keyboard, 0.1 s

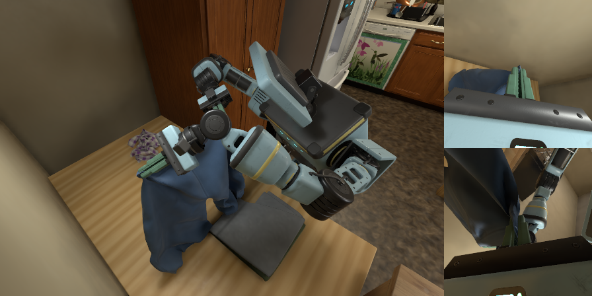R -3 436 589, 31 23 -92, 88 -44 18, 3. L -195 409 350, -85 45 -28, -51 -53 68, 3. Base. Camera 1644, -1 69 72, 100 2 0

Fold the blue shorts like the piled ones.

R> a12 f13 w10 i2 l1 x3 L> a12 f14 w11 x3
